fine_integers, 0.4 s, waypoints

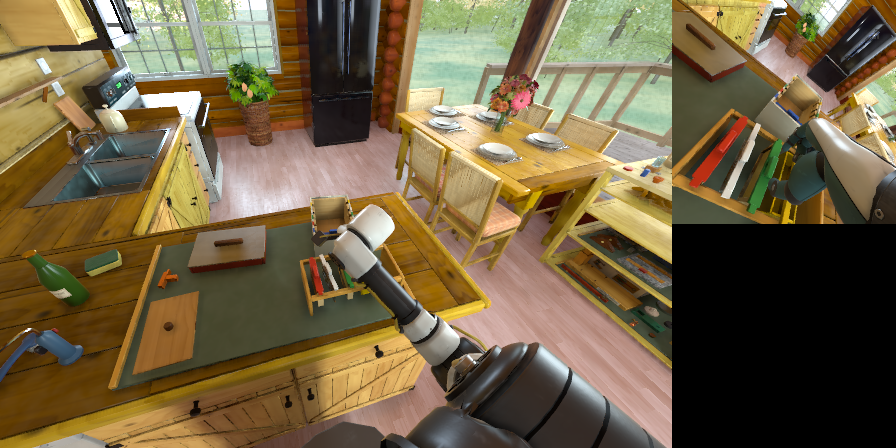R 437 -365 983, 0 0 -100, 92 -38 0, 29, tips 15 16 124, 15 78 125, 6 44 74, -10 40 66, -22 39 59. Base. Head -36 40. Camera 64 -55 1518, 61 -45 -65, -59 -81 0
43727,-36484,98332,-26109,-17454,-70,2937,1478,1642,12421,1452,7774,12539,619,4385,7385,-979,4004,6564,-2150,3888,5948,0,0,0,-6313,6993

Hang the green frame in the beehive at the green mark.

43696,-36468,96021,-26074,-17492,-47,2427,1478,2242,12421,1452,7174,12539,617,4397,7356,-982,3989,6518,-2107,3895,5926,4,-4,2,-6296,6993
